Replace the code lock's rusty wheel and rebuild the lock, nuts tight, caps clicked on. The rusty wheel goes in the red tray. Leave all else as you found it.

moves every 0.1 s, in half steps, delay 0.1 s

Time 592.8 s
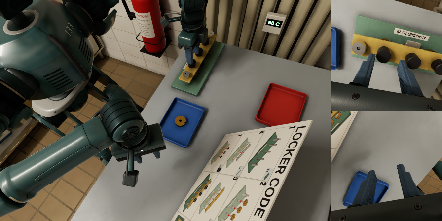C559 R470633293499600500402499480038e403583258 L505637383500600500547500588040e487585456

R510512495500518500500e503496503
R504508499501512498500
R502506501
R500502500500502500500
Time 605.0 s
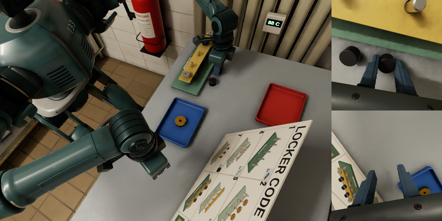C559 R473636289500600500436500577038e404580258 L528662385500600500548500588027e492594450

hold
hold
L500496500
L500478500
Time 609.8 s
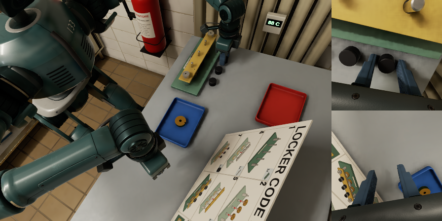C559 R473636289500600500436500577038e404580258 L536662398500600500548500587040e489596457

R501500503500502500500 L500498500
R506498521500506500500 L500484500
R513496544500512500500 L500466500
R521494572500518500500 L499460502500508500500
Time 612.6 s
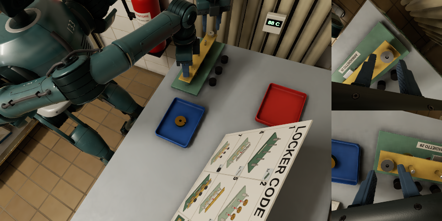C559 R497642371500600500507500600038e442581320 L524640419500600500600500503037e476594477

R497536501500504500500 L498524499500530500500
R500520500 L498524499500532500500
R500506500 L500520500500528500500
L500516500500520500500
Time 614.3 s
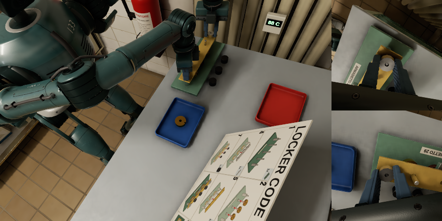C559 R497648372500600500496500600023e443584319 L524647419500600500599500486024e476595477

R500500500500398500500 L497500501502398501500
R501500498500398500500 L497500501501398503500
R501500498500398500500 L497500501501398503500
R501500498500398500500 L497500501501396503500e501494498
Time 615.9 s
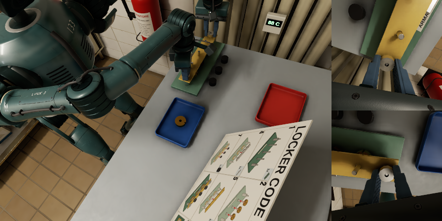C559 R496648372500600500497500400023e445592317 L524647419501600500403501524023e475594478

R503500499500404500500 L499500497501404503500
R503500499500442500500 L499500497501440503500
R503500499500478500500
hold
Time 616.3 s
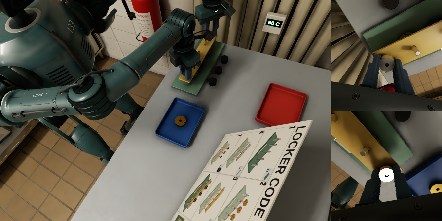C559 R496648371500600500557500418023e445593316 L524646419501600500408501461023e476595478

hold
R500500500500500500500
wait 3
R502500501500516500513 L499500497499514502513
R503500499500534500500 L499500497499532502500
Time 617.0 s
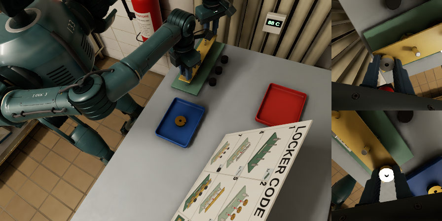C559 R496648371500600500559500420023e445593316 L524646419501600500409501460023e476595478

R502502501500564500500 L500500500499564502500
R500500500500592500500 L500498500500594500500
R499500502500604500500 L500500500498606499500
R500500500500608500500 L500500500498610499500e500500500
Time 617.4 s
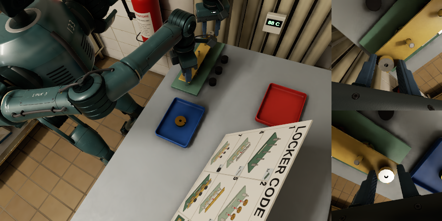C559 R497648371500600500518500402036e445592317 L524646419500600500400500503036e476595477

R500500500500610500500 L502500501500610500500
R500500500501610498500 L500500500500610500500
R500500500501608498500 L500500500498610499500e501496498
R500500500500610500500 L499500502498610499500
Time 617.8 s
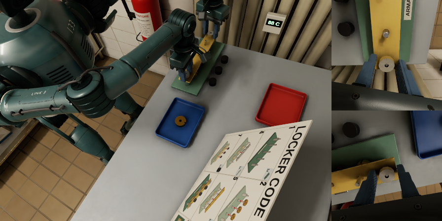C559 R497648371500600500441500419036e445591317 L524646419500600500434500575036e476596477

R500500500500608500500 L500498500498608499500
R500500500500608500500 L500500500500610500500
R500500500502610501500 L500500500500610500500
R499500502500610500500 L500500500500610500500e500498500
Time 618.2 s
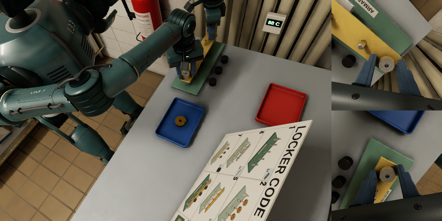C559 R497648371500600500400500498036e444589317 L524646419500600500521500598036e476596477

R500500500500608500500 L500502500498610499500
R500500500500606500500 L500500500498608499500
R501500498500608500500 L500500500500610500500
R500500500500610500500 L500500500500610500500e501494498
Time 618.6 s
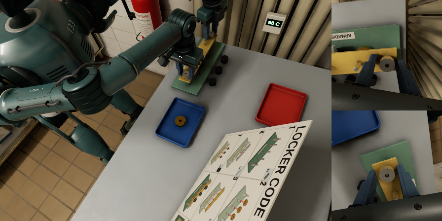C559 R497648371500600500423500564036e444588318 L524647419500600500580500560036e476596478

R499500502500610500500e496484505 L500500500500610500500
R500498500500608500500 L500498500498610499500
R500498500500610500500 L500500500498610499500
R500500500500608500500 L500500500500608500500
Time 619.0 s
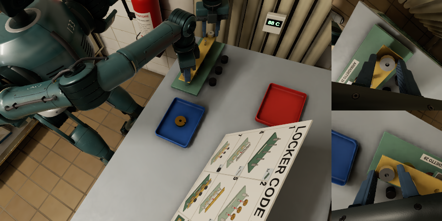C559 R497648372500600500494500600036e444585318 L524646419500600500598500482036e476595477

R500500500500608500500 L500500500500610500500
R500500500500608500500 L500500500498610499500
R500500500500610500500 L500502500498610499500
R500500500500608500500 L500500500498608499500e501494498
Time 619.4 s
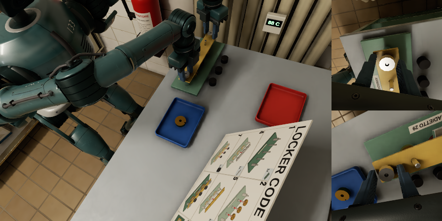C559 R497648371500600500569500573036e443582319 L524646419500600500554500416036e476597477

R500500500500608500500 L500500500500610500500
R500500500500610500500 L500498500498610499500
R499500502500610500500 L500500500498610499500
R500500500500600500500 L500500500500602500500
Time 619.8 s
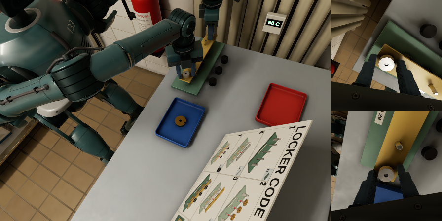C559 R497648371500600500600500500036e442579321 L524646419500600500475500403036e476596477

R500500500500564500500 L500500500500566500500
hold
hold
R500498500500500500500
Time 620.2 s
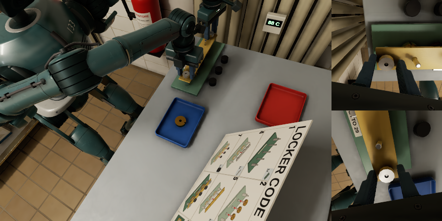C559 R497648372500600500588500453036e441577322 L524646419500600500432500426036e476597477

hold
R500500500500500500464 L500500500500500500464
hold
hold
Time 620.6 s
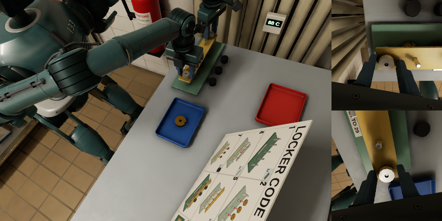C559 R497648372500600500588500453036e441577322 L524646419500600500432500426032e476597477

hold
R501500498
hold
R501500498500492500500 L499500497500492500500
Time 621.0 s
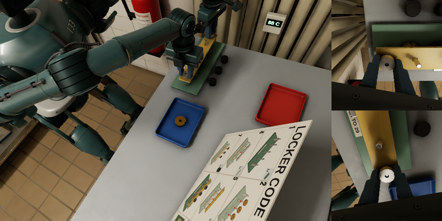C559 R496648372500600500588500453025e441577322 L524646419500600500432500426025e476597477

R501500498500456500500 L499500497500456500500
R501500498500420500500 L501500498500418500500e501494498
R501500498500402500500 L500500500502400501500
R501500498500398500500 L500500500502396501500
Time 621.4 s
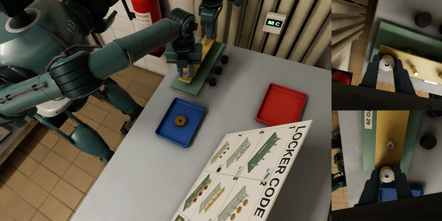C559 R496648372500600500600500502025e442580321 L524646419500600500477500403025e476597477

R501500498500398500500 L500500500502396501500
R501500498500398500500 L500500500502396501500e501492498
R503500499500396500500 L500500500502396501500
R503500499500396500500 L500500500502396501500
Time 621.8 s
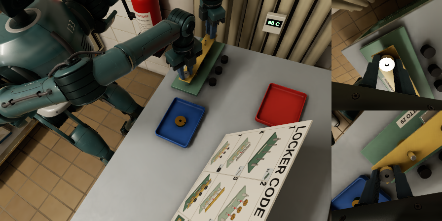C559 R496648372500600500577500564025e443582319 L524646419501600499544499410025e476596478

R503500499500398500500 L500500500503396503500
R503500499498398499500 L500500500503394503500
R503500499500398500500e501504498 L500500500501394503500
R503500499500396500500 L500500500501396503500
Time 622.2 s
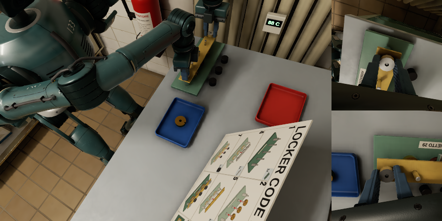C559 R496648372500600500511500599025e443585318 L524646419501600499594499467025e476596477

R503500499501396498500 L497500501501396503500
R503500499501398498500 L497500501501394503500e501494498
R503500499501398498500 L497500501501396503500
R504500501500398500500 L497500501501396503500
